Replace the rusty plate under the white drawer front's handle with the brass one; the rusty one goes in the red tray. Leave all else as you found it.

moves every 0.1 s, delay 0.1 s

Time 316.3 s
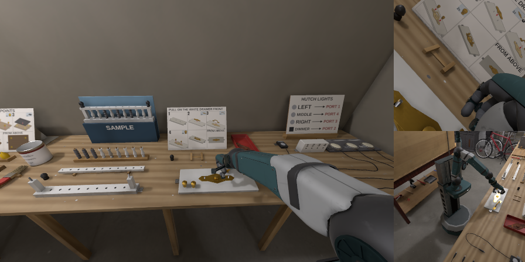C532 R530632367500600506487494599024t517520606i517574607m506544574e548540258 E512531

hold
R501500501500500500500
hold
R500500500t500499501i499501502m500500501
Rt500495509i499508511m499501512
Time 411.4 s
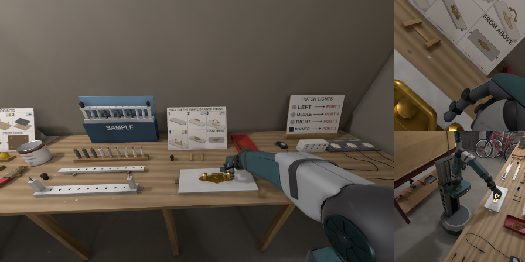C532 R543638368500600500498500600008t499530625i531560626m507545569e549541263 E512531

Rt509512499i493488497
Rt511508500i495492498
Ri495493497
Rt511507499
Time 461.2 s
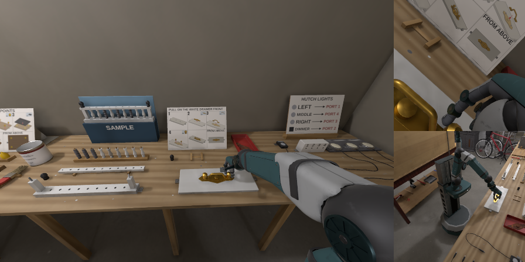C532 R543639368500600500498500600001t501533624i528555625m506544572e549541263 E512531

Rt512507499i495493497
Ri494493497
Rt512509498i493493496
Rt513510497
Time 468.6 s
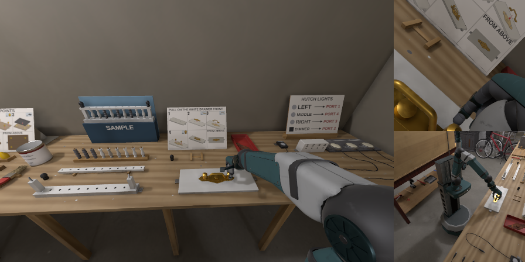C532 R543638368500600500498500600018t515523624i515568625m506544573e549541263 E512531

Rt501501500i500501500m500500502
Ri500502500
Rt501499500i500504500
R500491500501500500500t500486500i500515500
R500479499502500500500t500496500i500507500
R494470494507498500500t500488500i500511500
R486468487513497500500t500488500i500510500
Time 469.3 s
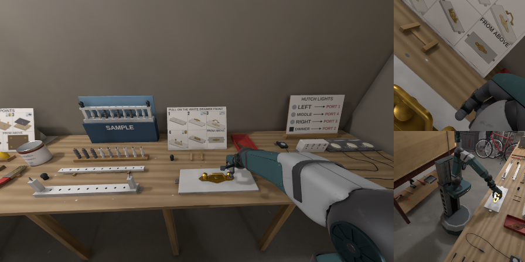C532 R543633368500600503497497600030t515516624i515579625m506544574e549540257 E512531

R481471482516495501500i500510500
R478477480518495501500t500493500
R477481480518494502500
R477482479518494502500
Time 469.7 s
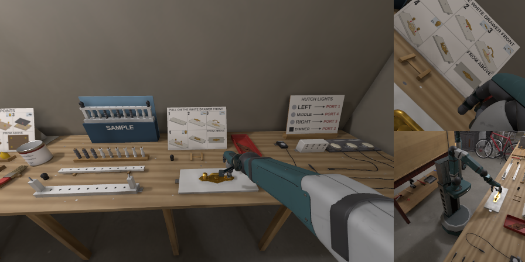C532 R533620360497595531489469595047t515504625i515589625m506544574e550540238 E512531

R480485483515495502500
R488492492508497502500
hold
R498501500
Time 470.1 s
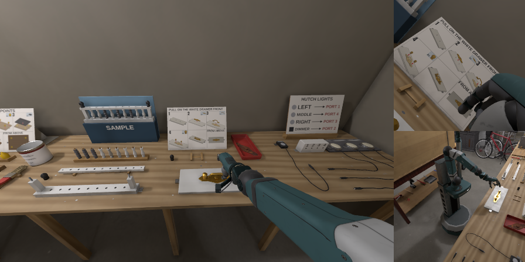C532 R528615356493590544486456588047t515504625i515589625m506544574e552541231 E512531

hold
hold
hold
hold
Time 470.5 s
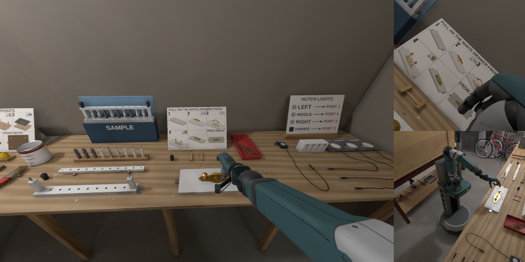C532 R528616356493590543486456589047t515504625i515589625m506544574e552541231 E512531

hold
hold
hold
hold
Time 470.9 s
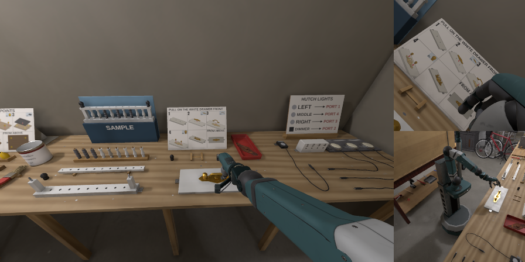C532 R528616356493590543486456589047t515504625i515589625m506544574e552541231 E512531

hold
hold
hold
hold
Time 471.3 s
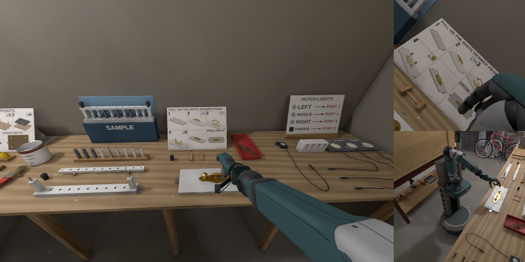C532 R528616356493590543486456589047t515504625i515589625m506544574e552541231 E512531

done
